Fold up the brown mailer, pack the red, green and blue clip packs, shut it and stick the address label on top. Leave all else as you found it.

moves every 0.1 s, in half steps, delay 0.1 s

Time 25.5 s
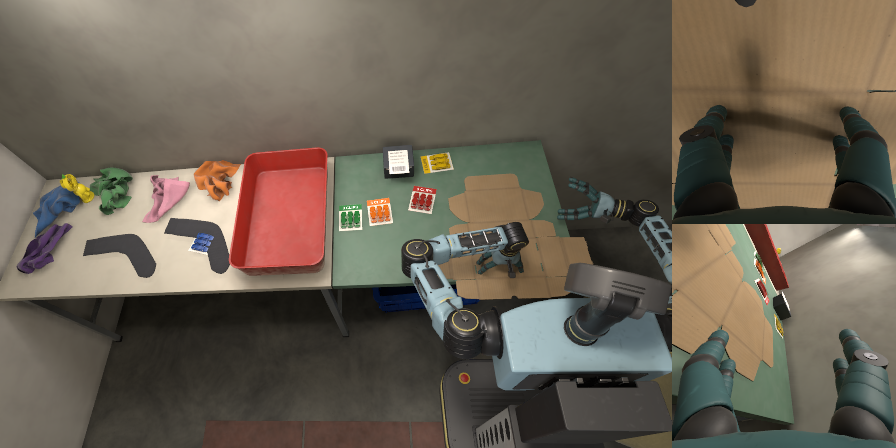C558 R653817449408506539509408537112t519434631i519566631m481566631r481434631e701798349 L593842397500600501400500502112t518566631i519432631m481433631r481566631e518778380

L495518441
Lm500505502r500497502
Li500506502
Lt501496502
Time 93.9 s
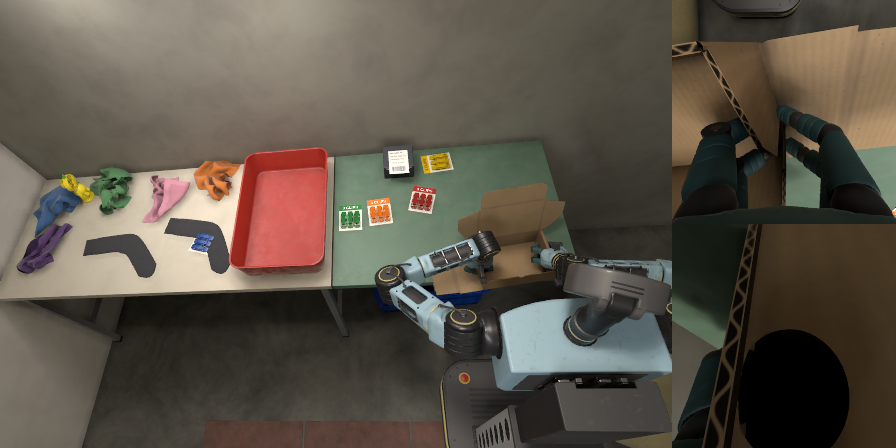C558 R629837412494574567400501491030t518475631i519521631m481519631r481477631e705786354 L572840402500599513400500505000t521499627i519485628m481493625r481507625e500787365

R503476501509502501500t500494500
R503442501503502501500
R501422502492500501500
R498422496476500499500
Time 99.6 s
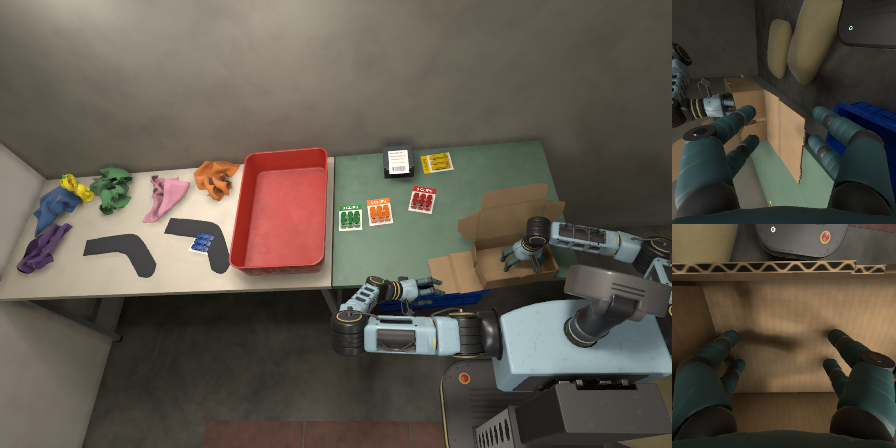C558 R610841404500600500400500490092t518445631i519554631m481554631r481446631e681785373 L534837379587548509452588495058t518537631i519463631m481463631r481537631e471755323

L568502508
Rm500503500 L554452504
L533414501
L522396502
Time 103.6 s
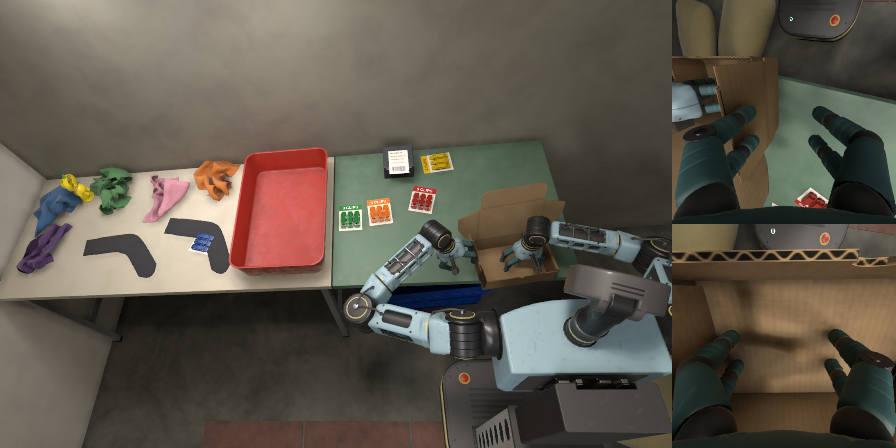C558 R610841404500600499401500490092t519446631i519554631m481556631r481444631e681785373 L560814398542591504410542491058t518537631i519463631m481463631r481537631e481780346

Rm500497500 L583512507i500499500
Rr500499500 L578526506
Rm500496500 L570540507i500498500m500499501
Rr500500501 L561552505500500504500i500497500m500498501
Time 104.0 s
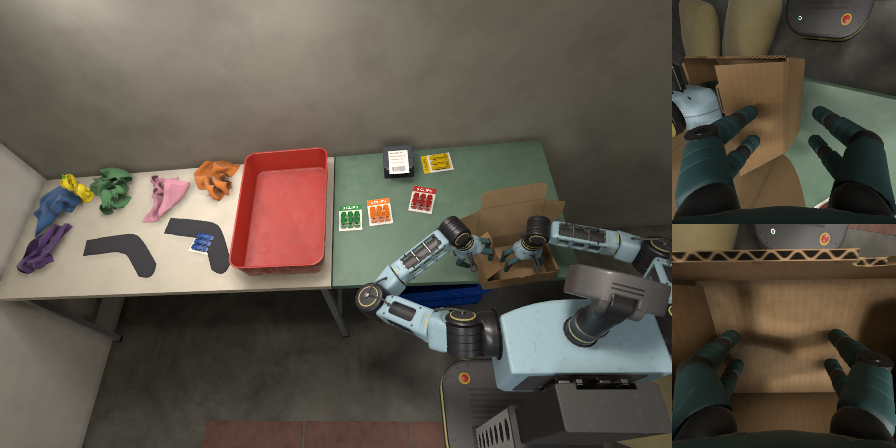C558 R610841404500600499401500490092t519446631i519554631m481555631r481444631e681785373 L572815400542591504410542491056t518537631i519465631m481465630r481537631e489787354

L545556505500500515500i500496500
Rr500501501 L529554503497500529500i500498500
Ri500506499 L516544502498500531500m500497500
Rm500499501 L507528501497500525500i500501500m500497500
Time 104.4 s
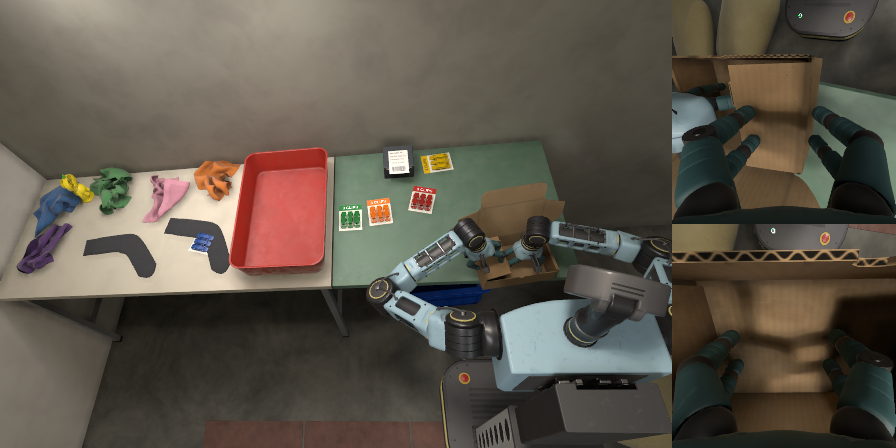C558 R611841404500600500401500490092t519446631i519554631m481553631r481444631e681785373 L579824400534594503406534491059t518537631i519462631m481464631r481537631e497791360

Ri500506499r500501500
Rr500501500
Rm500499501
Rm500500501r500502500
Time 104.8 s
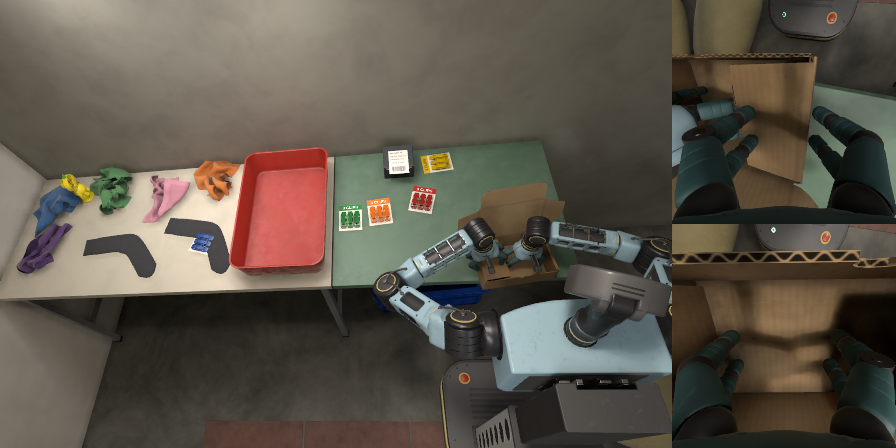C558 R610841404500600501400500490097t519445631i519559631m481553631r481444631e681785373 L580826400526597502404526491059t518537631i519462631m481462631r481537631e500791362

Ri500500499 L500506500501500502500t500495500i500505500m500504500r500495500
Ri500499500r500502500 L499516503505498513500m500505500
Ri500497500 L497530508510498524500t500495500i500505500m500505500r500495500
Ri500496501m500501501 L496542510515498535500t500501500i500505500m500505500r500501500
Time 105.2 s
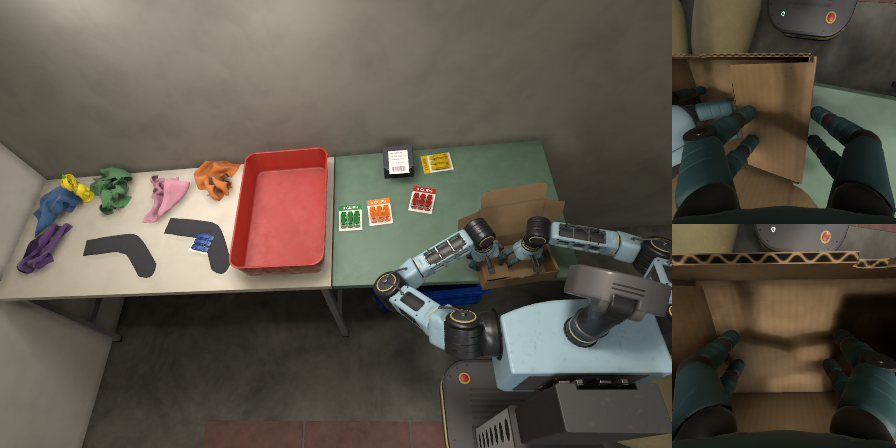C558 R610841404500600501400500490097t519445631i519559630m481553631r481445631e681785373 L579827401523597504403523491053t518534631i519464631m481464631r481534631e501791363

Ri500496501 L496548512518498538500i500505500m500505500
L496542512519496535500i500501500m500505500
Rm500502501 L496536510519496531500i500499500m500505500r500501500
Ri500497500 L493528509520496526500m500505500
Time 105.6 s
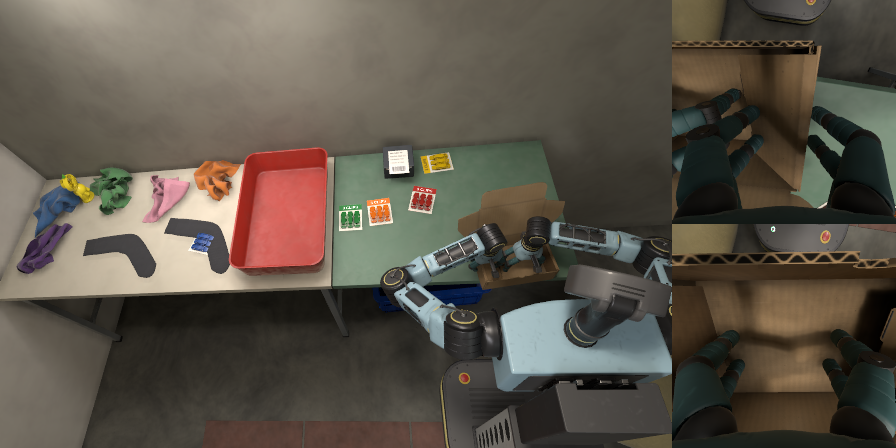C558 R611841404500600501400500490094t518446631i519556631m481553631r481446631e681785373 L578833403504599513401505491052t518535631i519467631m481470631r481535631e506792367

L493526509522498521500t500496500i500507499m500506499r500493499
L491524510521498515500t500494500i500510499m500508498r500490499
Rm500502500 L491522510522498510500t500494499i500510499m500508498
L491516510521498509500t500494499i500509499m500508499r500492499
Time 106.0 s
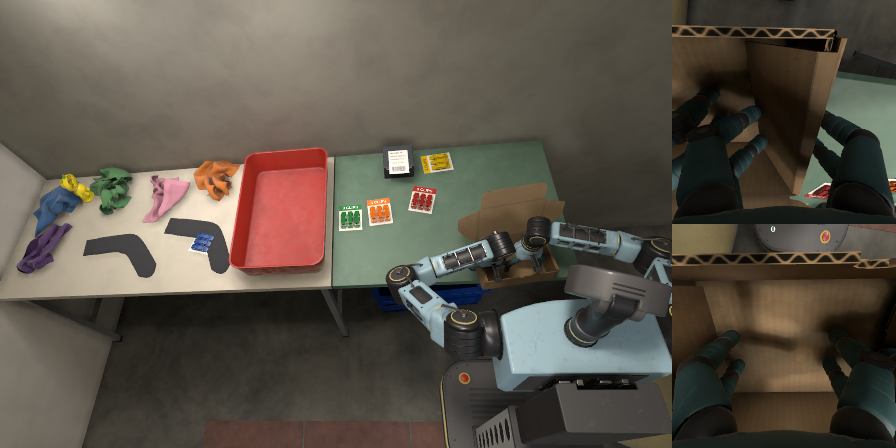C558 R611841404500600501400500490092t518446631i519554631m481553631r481446631e681785373 L577837404493597524401495489043t518531631i519471630m481476630r481528631e508793367

Ri500501500m500503500 L490512508521498504500t500494499i500508499m500507499r500494499
L490508508516502496500t500495500i500507499m500506499r500495499
L489506505510504487500t500496500i500507499m500506499r500495499
L486504504505508481500t500496500i500507499m500507499r500495499
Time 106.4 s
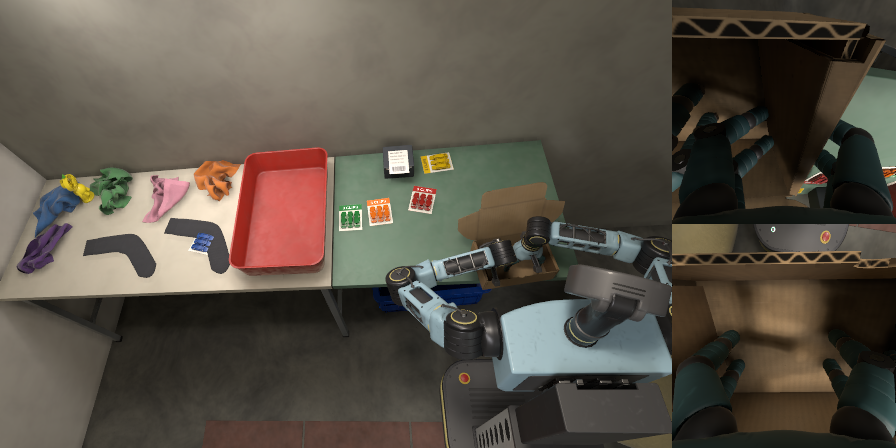C558 R611841404500600501400500490092t518446631i519554631m481554631r481446631e681785373 L576838406492594534401495488031t518524630i519477630m481481629r481522630e506793366

L484502502504508479500t500496499i500509498m500508498r500494499
Rt500499500m500503500 L486502502502508480500t500496499i500510498m500509498r500494499
L486500502502508480500t500496499i500512497m500511496r500494498
Ri500500501 L487500501501506482500t500496499i500514496m500513496r500493498
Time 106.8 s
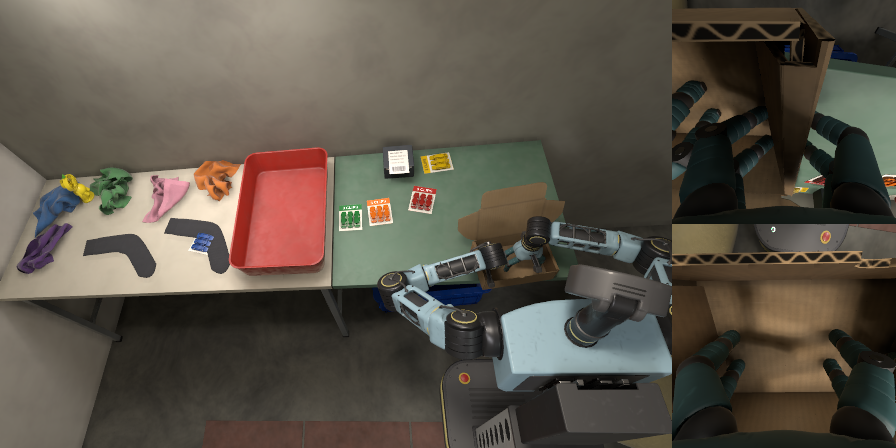C558 R611841404500600500400500490092t518446631i519555631m481554631r481446631e681785373 L575838406505593536401508493026t518518629i519477631m481481630r481517629e499792361

L487500501501506482500i500515495m500514495r500493497
L490498502502506484500t500497500i500517495m500516495r500492498
Ri500499501 L490498502501504487500t500497499i500518494m500517494r500492497
Rr500500501 L492498501502504488500t500497499i500518494m500518493r500491497
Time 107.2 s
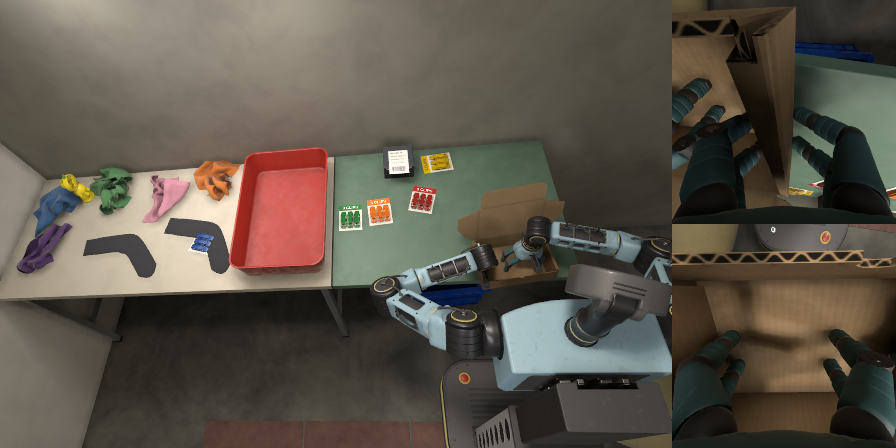C558 R611841405500600500400500490092t518447631i519555631m481554631r481446631e681785373 L575838406514592537401516497021t518516629i519479630m481482630r481515628e494791357

Rt500498500m500503500 L492498501t500496499i500516494m500517493r500490496
L494498500502502495500t500496499m500516493r500489496
Ri500499500 Lt500496498i500513495m500515493r500489495
Rm500503500 Lt500496498m500515493r500488495
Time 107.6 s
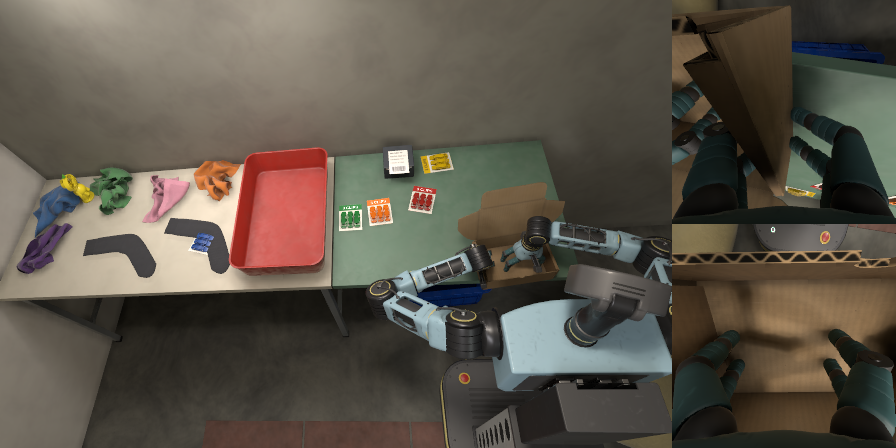C558 R611841404500600500400500490092t518446631i519554631m481555631r481445631e681785373 L574838406518591537402520498010t518513628i519487629m481488629r481512628e492790355

Lt500496498i500510495m500515492r500488494
Rm500502500 Lt500491497i500518491m500520491r500483492
Lt500490497i500520490m500521490r500482491
Ri500500501 Li500520490m500521489r500481491
Lt500490496i500521489m500522488r500480490
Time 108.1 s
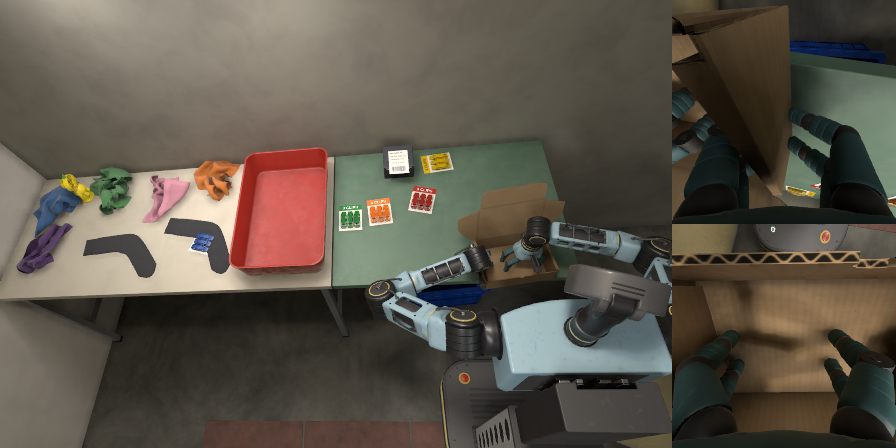C558 R610841404500600501400500490092t518445631i519554631m481555631r481445631e681785373 L574838406519591537402521498004t518510627i519490628m481490629r481510628e492790355

Rt501499501m500501500 L498498501500498506500
L501498502505492517500t500495499i500515493m500516493r500487495
Ri500501500r500502500 L503498501510488528500t500499500i500509496m500510496r500493497
Rt500499500i500499500 L503498503513486536500t500501501i500505498m500506498r500497499
Rt500504500i500493501m500493501r500507501 L502498504520486533500t500503501i500502499m500503499r500499500
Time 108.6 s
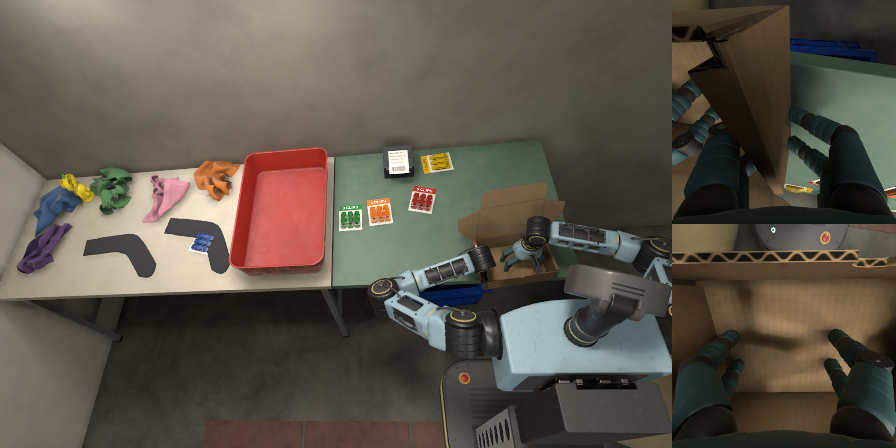C558 R610841405500600500400500490092t519446632i519554631m481555631r481445631e681785373 L574838406509591540401512495005t518511628i519490628m481490630r481511629e497792359

Rt500508501i500486502m500487502r500513502 L500498506529490523500t500504501i500499500m500500499r500501500
Rt500510501i500485502m500484502r500515502 L499498507538494514500t500504501i500498500m500499500r500502500
Rt500508501i500489501m500488501r500511501 L499498507542498508500t500503502i500494503m500494501r500505502
Rt500505501i500492501m500492501r500508501 L499498507542500506500i500494503m500494501
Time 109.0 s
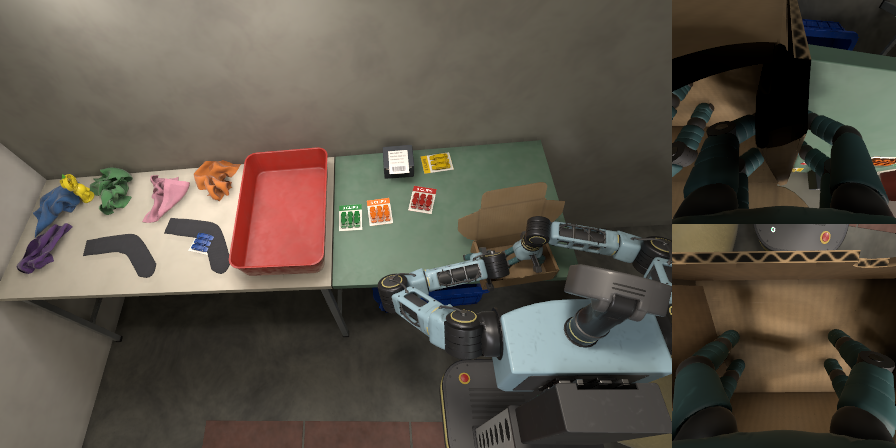C558 R610841405500600500401500490090t519447631i519553631m481554631r481447631e681785373 L574837407495584554400500490012t518515629i519487629m481487630r481513629e501794361

Rt500502501i500495501m500495501r500505501 L499502509538500504500i500495503m500495501
Ri500498501m500497501r500503501 L500508506529500503500i500498501m500498501
Rt500501501i500499501m500498501r500502501 L502518504518500501500i500500499
Rm500499500r500501500 L501522502510500502500i500501499m500501500
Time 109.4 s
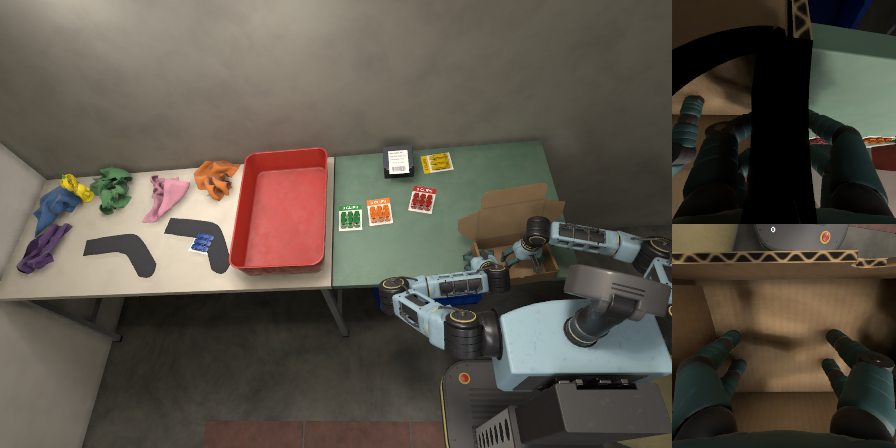C558 R610841405500600500401500490088t519447631i519552631m481552631r481447631e681785373 L573836409493571570401500490018t518517631i519482632m481482632r481516631e501796360

Rt500499500i500500501
Rm500500501
Ri500501500r500500501
hold
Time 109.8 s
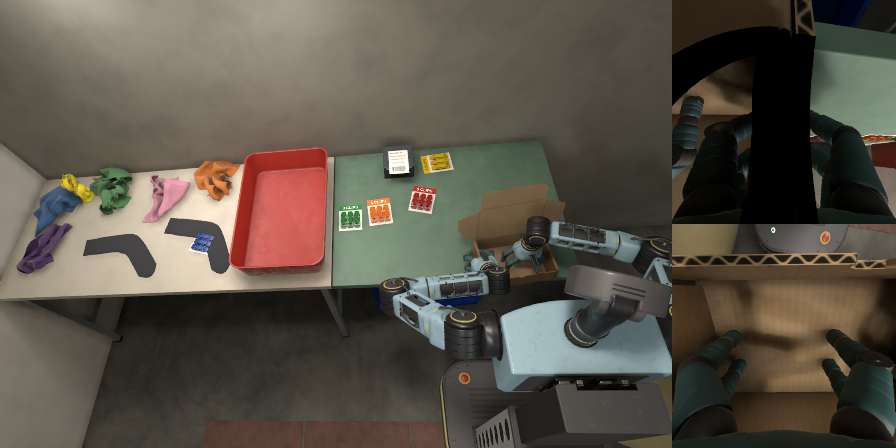C558 R610841405500600500401500490088t519448631i519552631m481552631r481447631e681785373 L574837409493572569400500490017t518517631i519483631m481483631r481517631e501796360

Rm500501500r500499500
L499520503t500506500i500494500m500494500r500506500
L499522503t500515500i500486500m500486500r500515500
L499526503
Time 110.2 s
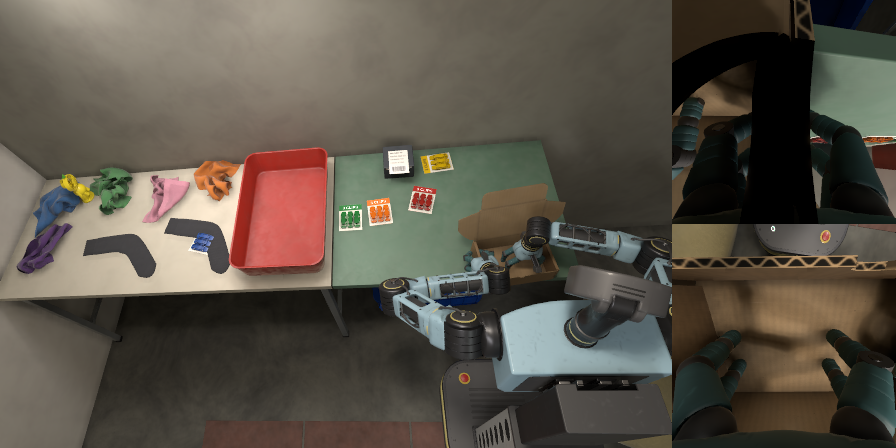C558 R610841404500600501400500490088t519448631i519552631m481553631r481447631e681785373 L574837409493573568400500490024t518520631i519480631m481480632r481520631e501796360

hold
L499520503
L499486503509498501500e502490510
L498450501504498500500e501478519
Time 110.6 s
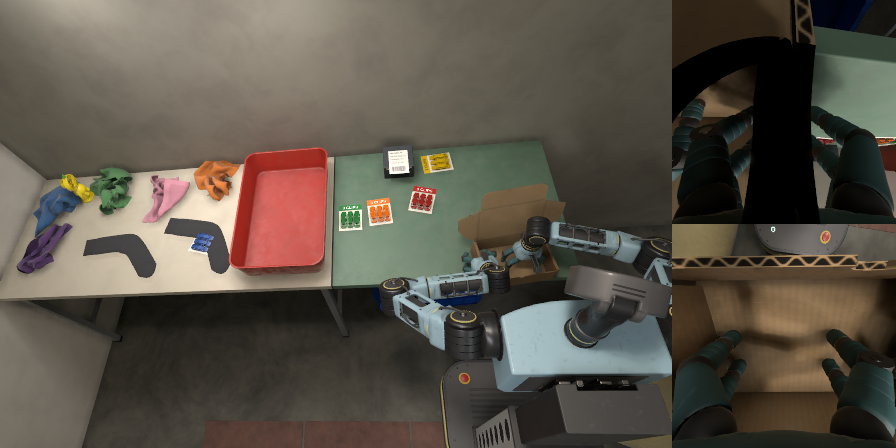C558 R610841405500600500400500490088t519447631i519552631m481553631r481447631e681785373 L574837409494574567400500490046t518531631i519469631m481469632r481531631e501796360

L498428501491498499500
L500422496478500498500
L502434490464500498500
L504442490457500496500
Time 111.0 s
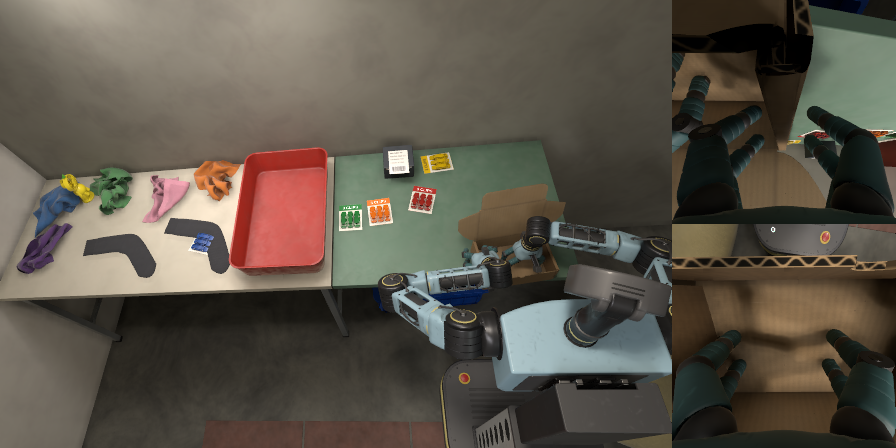C558 R610841405500600500400500490088t519447631i519552631m481553631r481447631e681785373 L573827409493578562401500490046t518532631i519469631m481469632r481531631e501791363

L504446490455500495500
L502450490456502494500e518468534
L503462492468502496500e512470528
hold
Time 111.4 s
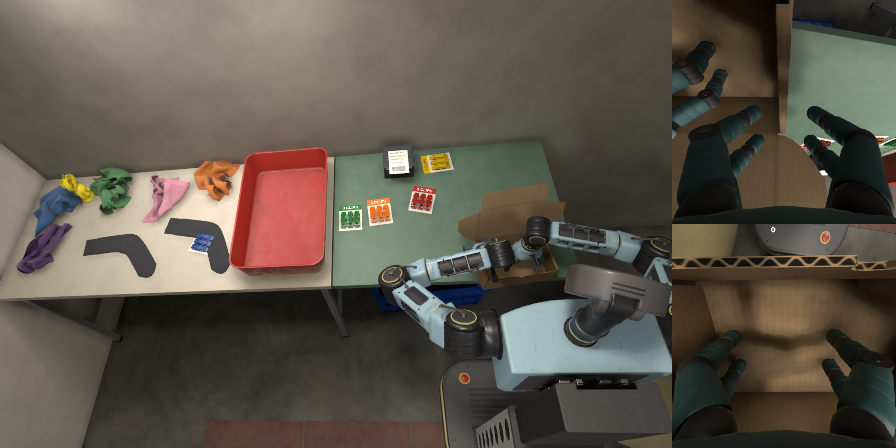C558 R610841405500600500400500490088t519447631i519552631m481553631r481447631e681785373 L573818406496590542401500490046t518532631i519469631m481469632r481531631e503787368

hold
hold
hold
hold
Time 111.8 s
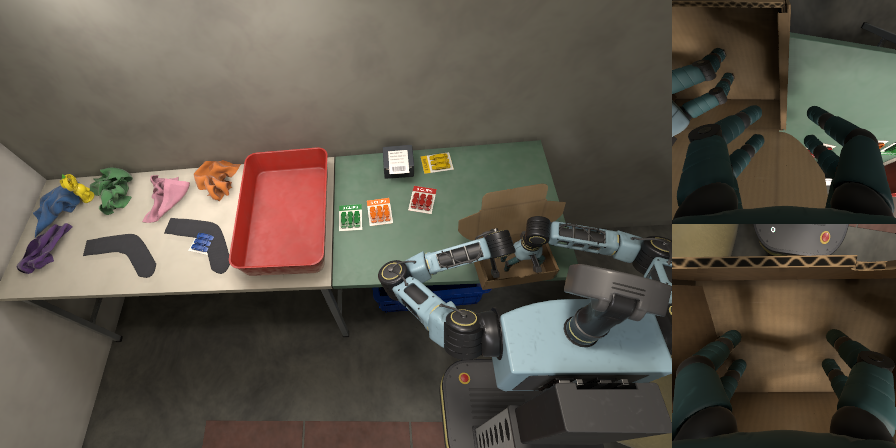C558 R610841405500600500400500490088t519447631i519552631m481553631r481447631e681785373 L574816406496593538400500490046t518532631i519469631m481469632r481531631e503786368

hold
hold
L501506502
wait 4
R487504501513500501500 L502490499t500512500i500488500m500488499r500512500e504482514
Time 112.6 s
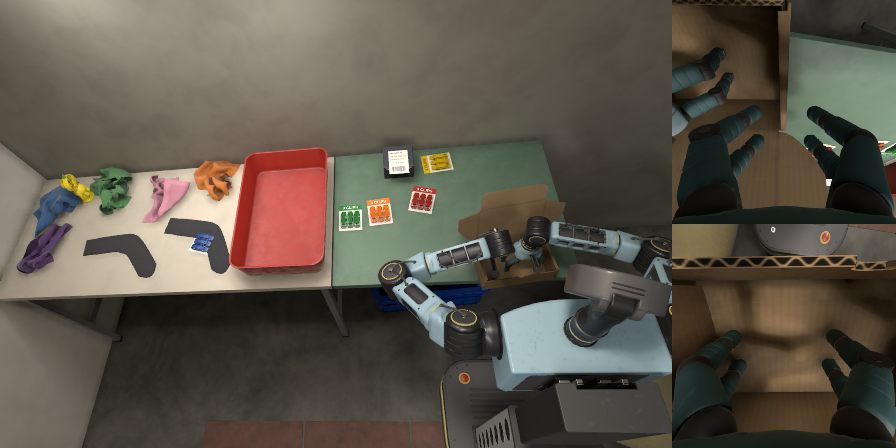C558 R610841405500600500400500490088t519447631i519552631m481553631r481447631e681785373 L574817406496593538400500490046t518532631i519469631m481469632r481531631e503786368

R471484508525500503500 L494476500498500501500t500523500i500476500m500476499r500523500e495468515
R458478518536500502500 L458474504492508501500m500479500e466456497
R451476523540500503500 L417478509483516501500
R452482526541500505500t500499500i500502500m500501500r500499500 L385484509477522501500
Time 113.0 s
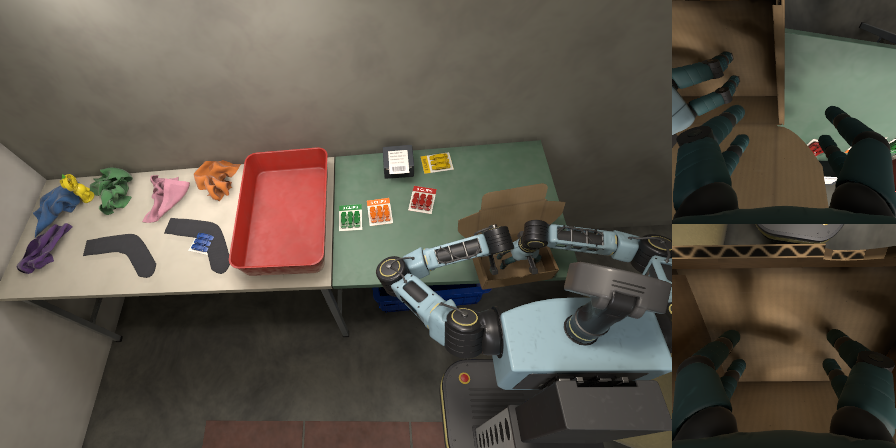C558 R604838408499598518401500490091t519446631i519553631m481554631r481447631e679784374 L566813408498594533400499495091t518554631i519447631m481447632r481553631e498781368

R456490534541502505500 L370486511475526502500i500498500
R466498544529508503500 L370488520473526503500
R477500553518512501500 L373490533473528503500
R485502558509518501500 L389490557471528503500
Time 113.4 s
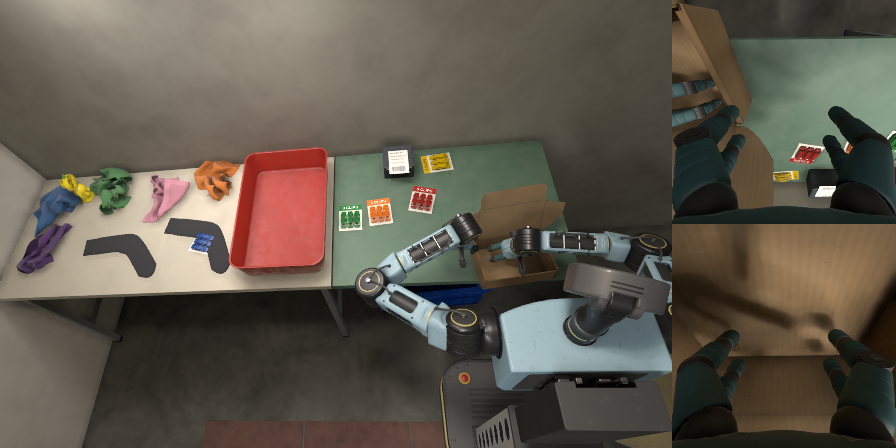C558 R599837415498595532400500493093t519446631i519554631m481554631r481446631e674784375 L548811410500598520400498508093t518554631i519445631m481446632r481554631e485773356

R491498556503520501500 L408492582471530503500
R503476518494516500500 L435492605471530503500
R517450478486510502500 L460494612476528504500
R528426447478504500500 L483496583482520503500
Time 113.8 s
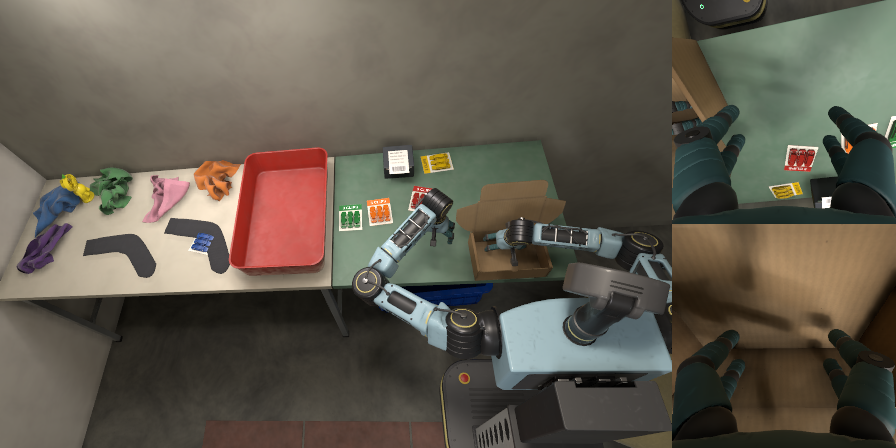C558 R599833419501596529400500503093t519446631i519554631m481554631r481446631e671783377 L535809428501600502403501526093t518554631i519445631m481446632r481554631e488772361

R533412439472500501500 L497498545
R538404445465500499500
R544404454461500501500e519458509
R572428455470500500500e554448499
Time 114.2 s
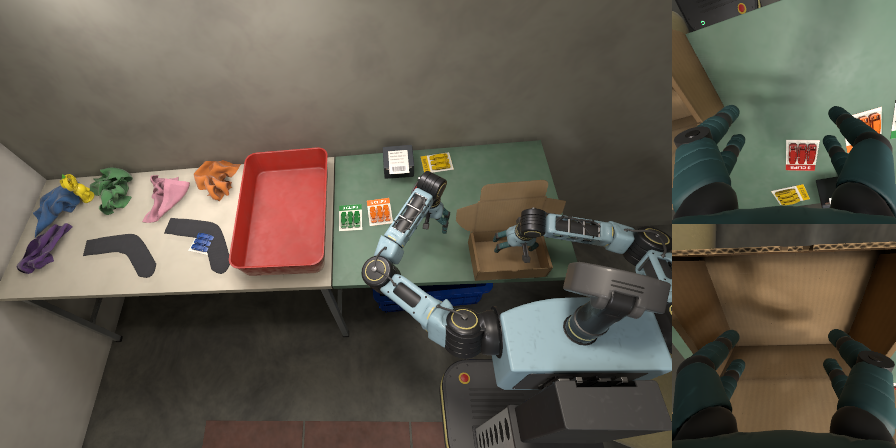C558 R605818411500599512400500503093t519445631i519554631m481554631r481446631e676778377 L535809431500600499404501529093t518554631i519445631m481446632r481554631e493771366

R603454451480500500500e587460479
R628472444488500498500e610472458
R637474439491500499500e617480443
R638468436
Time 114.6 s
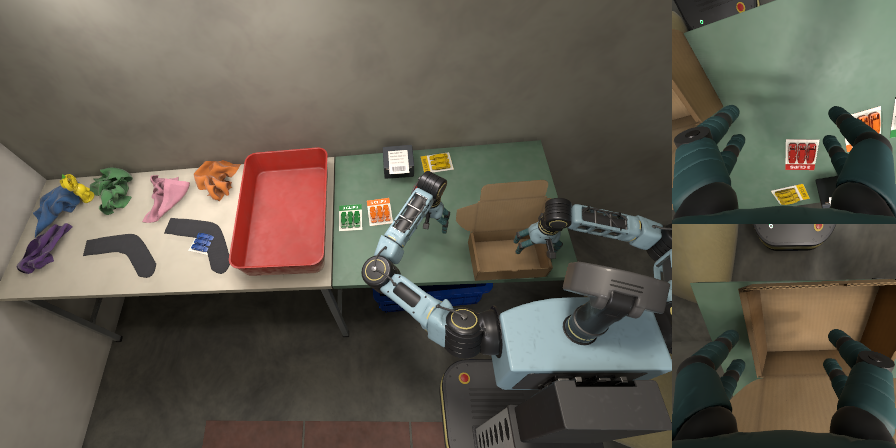C558 R624812402500600506400499503093t519445631i519554631m481554631r481446631e692773372 L535809431500600499404500529093t518554631i519445631m481446632r481554631e493771366

R635462435
R633456436495500498500
R633454434
R631452435493500499500
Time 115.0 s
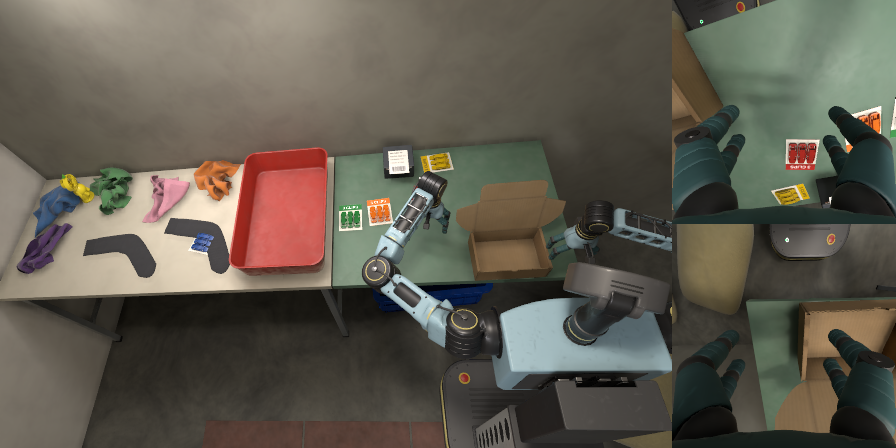C558 R643806394500600505400499503093t519445631i519554631m481554631r481446631e711768357 L535809431500600499404500529093t518554631i519445631m481446632r481554631e493772366

R631450435
R631450435493500499500
R631448435
R631448435495498498500
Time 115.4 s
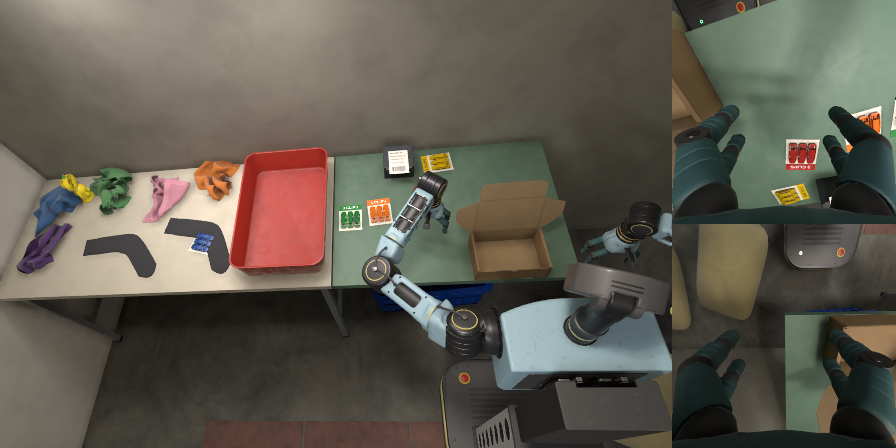C558 R666797383500600502400500503093t519445631i519554631m481554631r481446631e723760335 L535809431500600499404500529093t518554631i519445631m481446632r481554631e493772366

R625452437496498500500
R592464451
R554480469497500499500
hold
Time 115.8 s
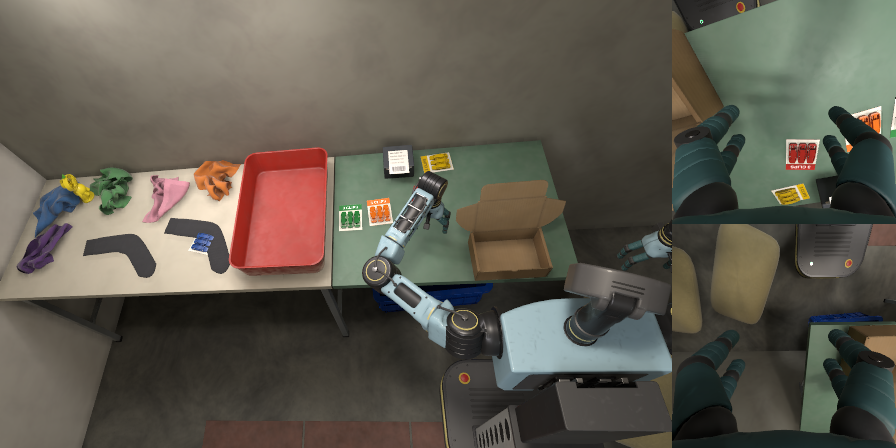C558 R679791377499600501400499502093t519445631i519554631m481554631r481446631e726753314 L535809431500600500404500529093t518554631i519445631m481446632r481554631e493772366

hold
hold
hold
R500502496
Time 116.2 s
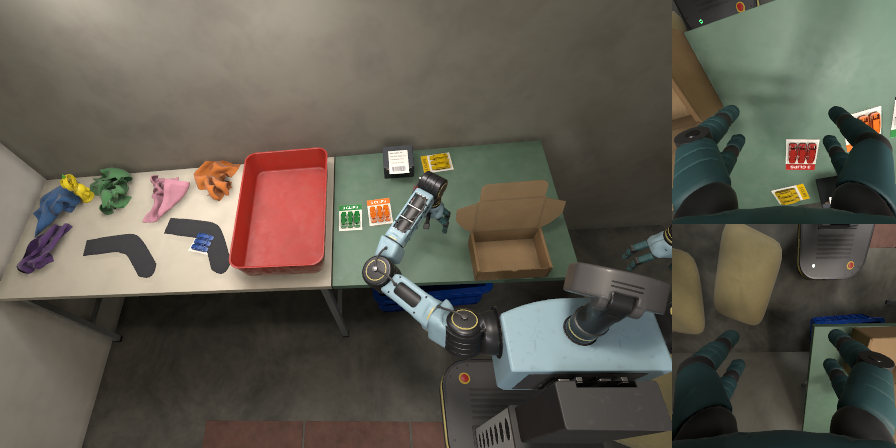C558 R680791376500600500400500502093t519445631i519554631m481554631r481446631e726752314 L535809432500600499404500529093t518554631i519445631m481446632r481554631e493772366

hold
L498500494
L497498493
hold
